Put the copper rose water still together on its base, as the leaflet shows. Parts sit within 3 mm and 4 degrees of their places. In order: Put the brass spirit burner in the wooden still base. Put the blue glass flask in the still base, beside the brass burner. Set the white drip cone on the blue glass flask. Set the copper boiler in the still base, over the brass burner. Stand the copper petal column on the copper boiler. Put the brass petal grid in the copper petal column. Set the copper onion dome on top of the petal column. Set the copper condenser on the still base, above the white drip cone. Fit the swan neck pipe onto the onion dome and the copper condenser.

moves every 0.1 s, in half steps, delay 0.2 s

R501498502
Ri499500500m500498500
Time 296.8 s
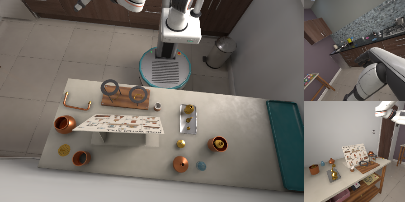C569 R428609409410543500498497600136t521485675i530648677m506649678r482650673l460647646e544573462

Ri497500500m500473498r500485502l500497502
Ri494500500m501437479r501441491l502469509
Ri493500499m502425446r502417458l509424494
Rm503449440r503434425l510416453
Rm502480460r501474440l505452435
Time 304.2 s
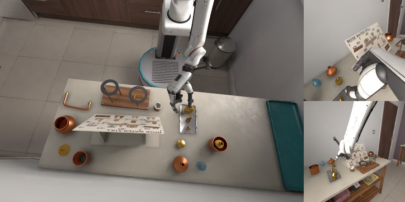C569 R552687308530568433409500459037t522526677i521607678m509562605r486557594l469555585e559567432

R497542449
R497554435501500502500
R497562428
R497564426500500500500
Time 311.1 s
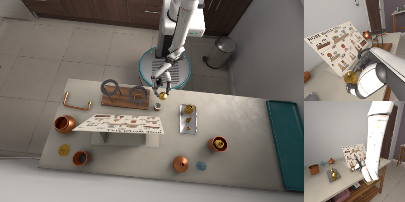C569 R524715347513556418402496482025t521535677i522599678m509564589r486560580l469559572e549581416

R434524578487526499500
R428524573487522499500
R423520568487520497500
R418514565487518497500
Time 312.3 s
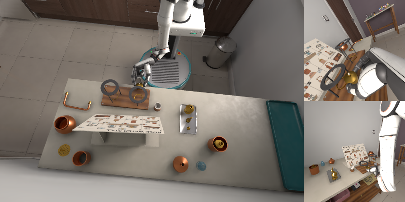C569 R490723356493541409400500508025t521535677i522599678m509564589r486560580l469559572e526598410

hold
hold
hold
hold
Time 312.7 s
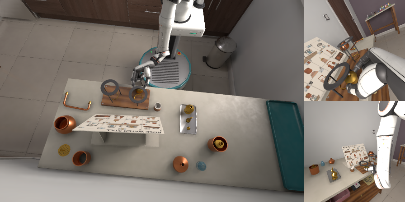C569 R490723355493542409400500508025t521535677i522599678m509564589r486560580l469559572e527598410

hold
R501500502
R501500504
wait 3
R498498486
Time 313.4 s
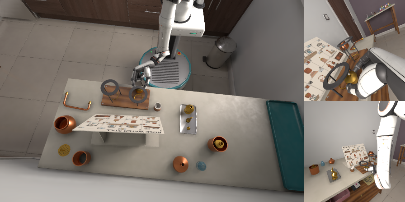C569 R490723355493542410400500508025t521535677i522599678m509564589r486560580l469559572e527598410

R498500469499500498500
R498500461
R498500463
R497500466504500499500
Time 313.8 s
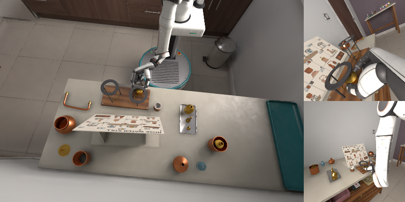C569 R490723348493542409400501508025t521535677i522599678m509564589r486560580l469559572e528598409

R496502470508502498500
R498502478516502498500
R499504488524500498500
R501502496520498499500
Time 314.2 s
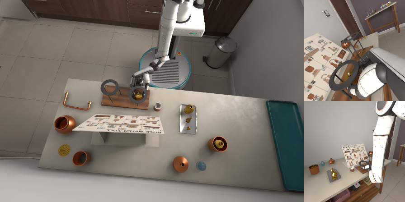C569 R489725342493549413400502509025t521535677i522599678m509564589r486560580l469559572e531596409

R502500499514500498500
hold
hold
hold
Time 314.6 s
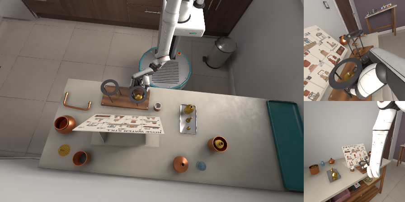C569 R489726342494557418400502509025t521535677i522599678m509564589r486560580l469559572e533592411

Rt501510498i501491498
Rt500503499i500497499
R499500504t500499500i500501500
Rt500499500i500501500
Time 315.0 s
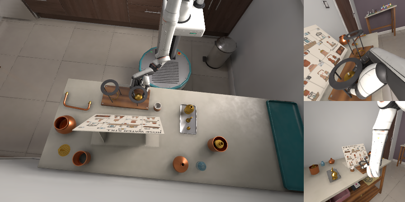C569 R489726342494557418400502509026t521534677i521599678m509564589r486560580l469559572e533592411

Rt500498500i500502500
Ri500502500
hold
Rt500498500i500499500m500499505r500499502l501498503
Ri500499500m500498506r500500504l501498504
Rt500499500m500499506r500500504l501498505
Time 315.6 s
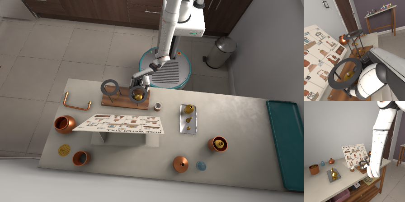C569 R489726342494557418400502509029t521532677i521602678m509564589r486560580l469559572e532592411

Ri500501500m500499507r500500505l500499505
R502498506m500500508r499500505l500499505
R503496526m500500507r500499503l501499505
R505496548m500500503r500500503
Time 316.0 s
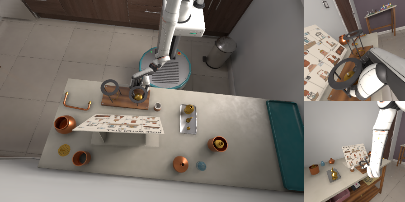C569 R489726342494557418400502509029t521531677i522601678m509562599r486560586l469556579e532592411

R507496566m500500502r500500503l501500503
R517494570t500503500i500498500m500500502r500498505
R548488557502500499500t500505500i500496500
R581480539506502498500t500505500i500496500l500500501
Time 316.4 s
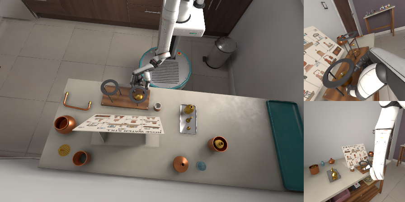C569 R490726353494557418400502509029t521531677i522602678m509562604r486559591l470555584e531590413

R599476507506504498500i500496500
R603474481506502498500t500503499i500497499m500500499r500500499l500500499
R595474452504498501500t500501500i499499500m499500500r499500500l501500500
R581474433502494501500t500502500i500498500r500500499l501500500
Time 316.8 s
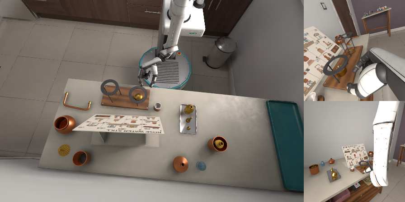C569 R510721358493561421401502511021t521537676i522597678m509562605r486557594l469555584e549583414

R569474417502490501500t501506499i501493499m500500497r500501497l501501498
R563472409502488501500t500499500i500499500m500500501r500500501l500500501
R556472406502488501500l500500501
R552474407502486499500
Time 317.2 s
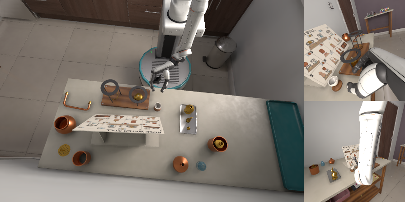C569 R526716341495562422400500506015t522541676i522593677m509561603r486557592l470556583e561580417

R550474408502486499500
R550472408502488499500
R549474410502488499500
R549474410500486500500
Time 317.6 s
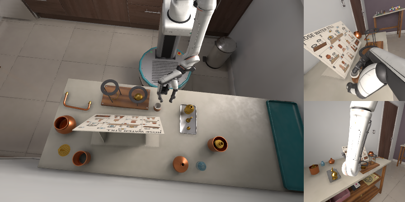C569 R538710321502564423400500497020t521537676i522596678m509561605r486557594l470556585e565580417

R548474409500486500500
R548472409500486500500
R546472409500486500500
R546474409500486500500
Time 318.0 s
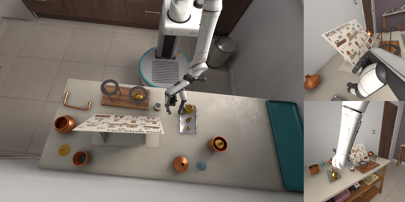C569 R548706303508564424401499489020t521537676i522596678m509561605r486557594l470556585e567583414

R546474409499486498500
R548476409499486498500
R546474409498486499500
R546474407496484499500
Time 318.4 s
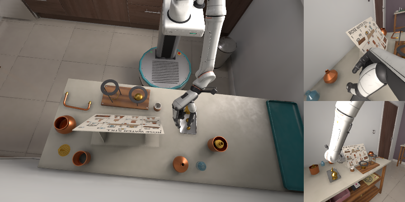C569 R560700279517565426403500478020t521537676i522596678m509561605r486557594l470556585e569590410

R544474410496484499500
R544476410495484497500
R543476412493484498500
R540478417493484498500
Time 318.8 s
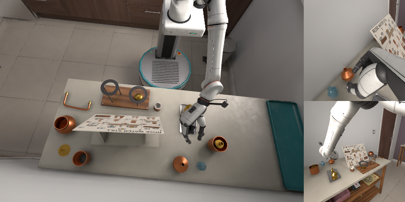C569 R570696261525564427405500468020t521537676i522596678m509561605r486557594l470556585e570600404

R531482438493488498500
R518486460493492498500
R507492481
hold
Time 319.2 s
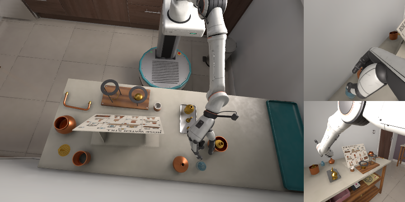C569 R580691244534560428410499457020t521537676i522596678m509561605r486557594l470556585e571611399

R497498503498500499500
R495500503
hold
R499500502
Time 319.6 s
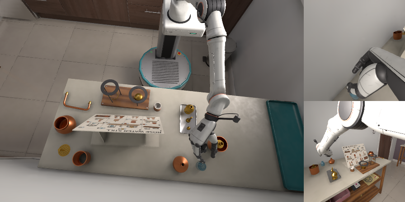C569 R580691243534559427410499457020t521537676i522596678m509561605r486557594l470556585e571612399

R499508502e501514498
R499524502e499530498
R499540502e499544498
R499546502e499548498
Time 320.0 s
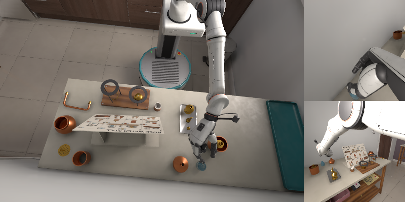C569 R580694243534559427410499457020t521537676i522596678m509561605r486557594l470556585e571615399

R499542502e499546498
R499534502e500542500
R499518502e500528500
hold
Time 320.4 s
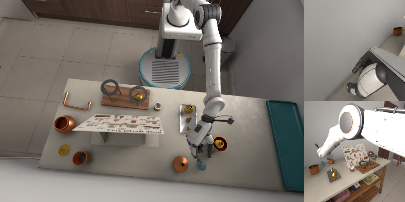C569 R580704243534559427410500457020t521537676i522596678m509561605r486557594l470556585e571624399

hold
hold
hold
hold
